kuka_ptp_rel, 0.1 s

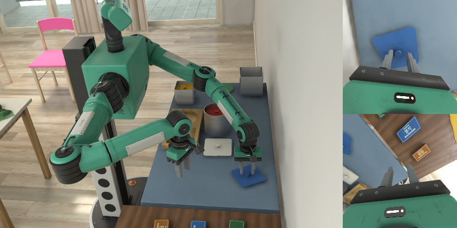R joints 103 92 -98 126 -88 94 -118, 397 -459 243, 0 0 -100, -45 -89 0, 37. L joints 76 -22 -100 35 86 -76 -28, 629 -217 36, 0 -1 -100, -100 -5 0, 37. Torso joints 627. Base. Camera 604 -1441 1131, -19 82 -54, 98 17 -9

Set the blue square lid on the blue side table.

L: PTP_REL {A1 -0.30, A2 0.07, A3 -0.01, A4 -0.44, A5 -0.12, A6 0.21, A7 -0.47}
